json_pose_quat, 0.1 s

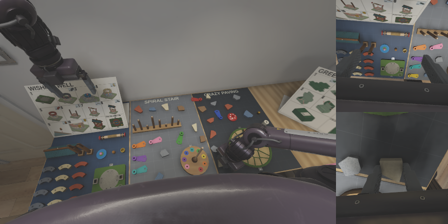R 242 -302 18, 0 0 -100, -94 -35 0, 38. L 497 279 346, 0 0 -100, 0 -100 0, 110. Base. Head -8 56. Camera 125 -10 703, 55 -8 -83, -14 -99 0
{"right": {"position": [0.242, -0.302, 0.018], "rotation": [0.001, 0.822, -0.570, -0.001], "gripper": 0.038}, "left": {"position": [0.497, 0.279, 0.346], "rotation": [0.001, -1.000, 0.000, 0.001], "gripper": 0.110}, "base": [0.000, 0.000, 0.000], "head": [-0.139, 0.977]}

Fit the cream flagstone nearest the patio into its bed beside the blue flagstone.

{"right": {"rotation": [0.001, 0.821, -0.570, -0.001], "gripper": 0.027}, "head": [-0.140, 0.977]}
